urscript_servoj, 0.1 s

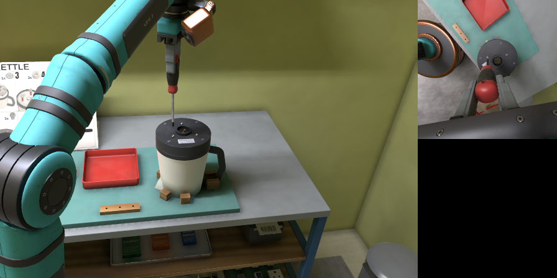R joints 56 1 70 0 108 81, 380 -471 424, 0 0 -100, 69 -73 0, 31. Base. Camera -412 10 811, 67 -51 -54, -57 -82 7
servoj([0.9756, 0.0248, 1.2232, -0.0012, 1.8874, 1.4088])
rq_move(183)
set_base([0.000, 0.000, 0.0000])

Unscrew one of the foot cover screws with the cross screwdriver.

servoj([0.9757, 0.0296, 1.2185, -0.0033, 1.8902, 1.9664])
rq_move(205)
set_base([0.000, 0.000, -0.0001])
